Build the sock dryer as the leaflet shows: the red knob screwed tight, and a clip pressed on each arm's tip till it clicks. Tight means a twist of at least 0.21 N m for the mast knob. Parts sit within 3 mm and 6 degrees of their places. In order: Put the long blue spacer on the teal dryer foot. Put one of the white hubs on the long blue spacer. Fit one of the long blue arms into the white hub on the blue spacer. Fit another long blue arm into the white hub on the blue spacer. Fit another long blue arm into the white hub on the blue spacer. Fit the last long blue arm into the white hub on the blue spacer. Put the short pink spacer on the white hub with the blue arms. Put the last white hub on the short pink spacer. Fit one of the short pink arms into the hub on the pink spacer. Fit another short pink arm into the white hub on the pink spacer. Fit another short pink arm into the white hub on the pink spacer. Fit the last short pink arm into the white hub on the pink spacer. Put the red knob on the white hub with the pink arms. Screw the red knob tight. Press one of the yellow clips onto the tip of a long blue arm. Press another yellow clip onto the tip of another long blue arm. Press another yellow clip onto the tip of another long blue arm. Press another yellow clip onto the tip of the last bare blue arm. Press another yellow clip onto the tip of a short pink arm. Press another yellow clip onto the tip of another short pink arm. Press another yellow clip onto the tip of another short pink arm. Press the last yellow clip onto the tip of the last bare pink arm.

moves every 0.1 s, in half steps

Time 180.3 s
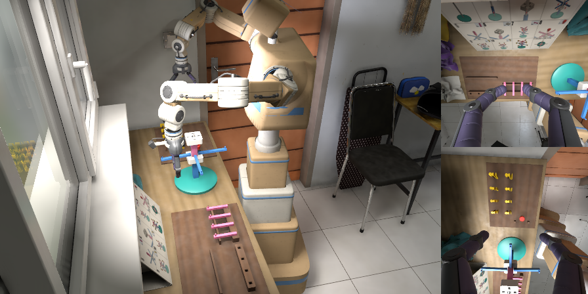C534 R452706678500600500597500525090t500447646i500553647e485619718 L460706514499600500475500597027t500522646i500478647e511621500

L513508502
L523522503
L535540502
L548556501500502500500
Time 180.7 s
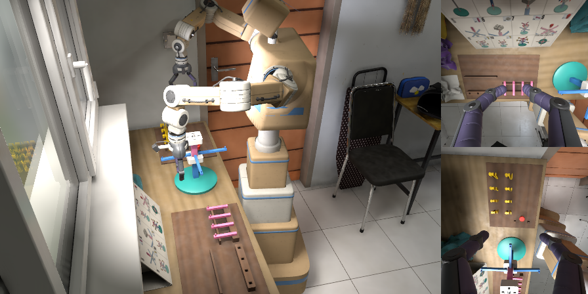C534 R452706678500600500597500525090t500447646i500553647e485619718 L464711514499600500475500597027t500522646i500478647e513624497

L561572499
L569580500500502500500
L576588498
L575586500500502500500e536564468
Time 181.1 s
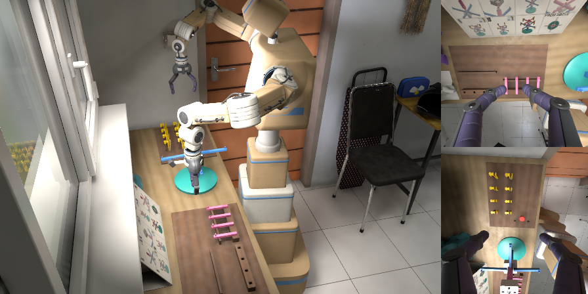C534 R452706678500600500597500525090t500447646i500553647e485619718 L477728514500600500476500597027t500522646i500478647e519634491

L575584500e540566469
L576584498501502501500e541562477
L576584498e540552484
L576584498500502500500e540550486
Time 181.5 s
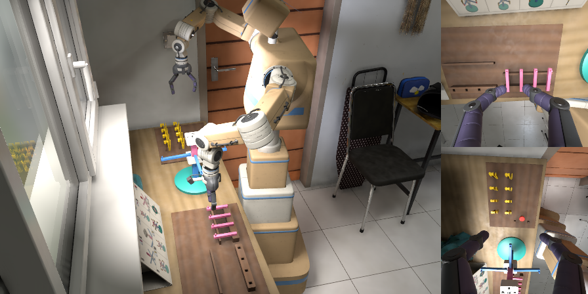C534 R452706678500600500597500525090t500447646i500553647e485619718 L492747513500600500477500597027t500522646i500478647e528646485

L578584497500502500500
L574578495
L567574497
L554560498501502501500
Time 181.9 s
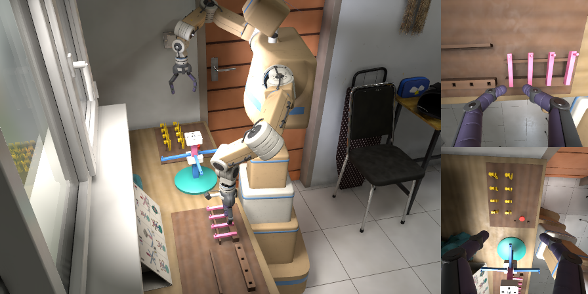C534 R452706678500600500597500525090t500447646i500553647e484619718 L507764512501600500478500598027t500522646i500478647e534654484

L538542499
L528526500
L514510503499500501500
hold
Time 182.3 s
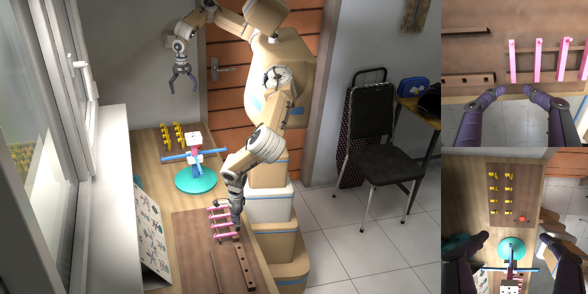C534 R452706678500600500597500525090t500447646i500553647e484619718 L513771511500600500479500598027t500522646i500478647e535657484

L501498501
hold
hold
hold
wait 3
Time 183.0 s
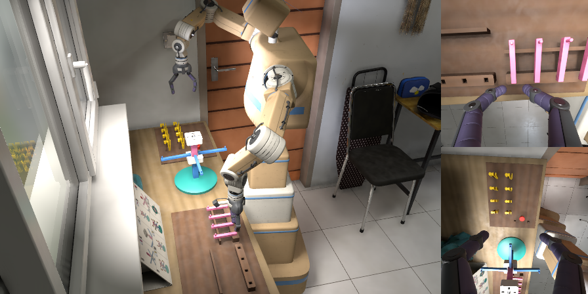C534 R452706678500600500597500525090t500447646i500553647e484619718 L513771511500600500479500598027t500522646i500478647e535657484

L501506501
L501518501
L500530500
L500538500
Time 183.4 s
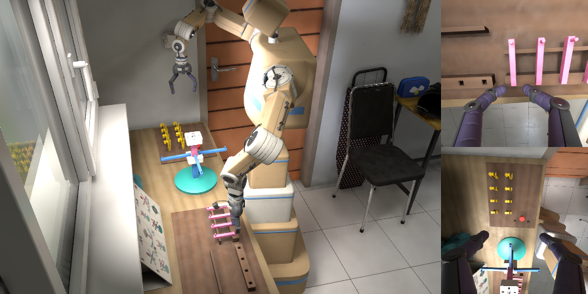C534 R452706678500600500597500525090t500447646i500553647e484619718 L513775511500600500479500598027t500522646i500478647e533660485

L501534501501500501500
L501522501
L501510501
hold
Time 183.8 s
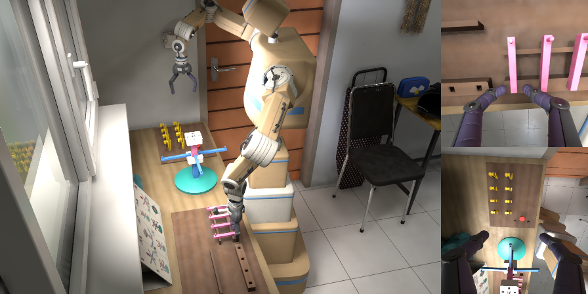C534 R452706678500600500597500525090t500447646i500553647e484619718 L513781511500600501479499598027t500522646i500478647e531663487

hold
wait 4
L501496499
hold
hold
